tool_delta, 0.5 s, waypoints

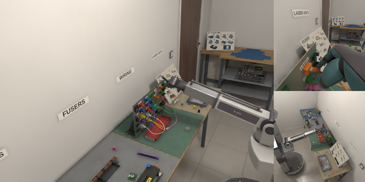R 182 844 1611, -51 76 40, 54 -8 84, 0, tips 19 35 122, 16 61 122, 7 33 70, -8 29 64, -17 31 56. Base. Camera 1964, -3 47 88, 100 6 0

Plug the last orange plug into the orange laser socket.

R502501501504504501500t500508498i501491498m500500500r500500499l501500501
